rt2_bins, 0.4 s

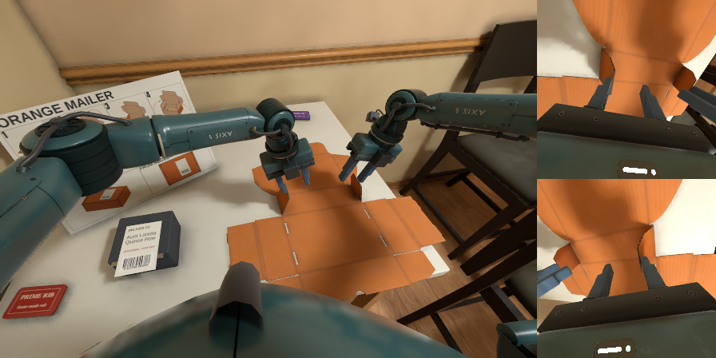R 500 -268 92, -1 27 -96, 10 -96 -27, 50. L 487 -111 93, 5 -28 -96, 10 -95 28, 50. Base. Head -6 47. Camera 105 -6 528, 68 -7 -73, -10 -100 0

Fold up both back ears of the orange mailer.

0 127 142 105 156 132 129 186 130 114 105 99 126 127 186 128 128 128 128 128
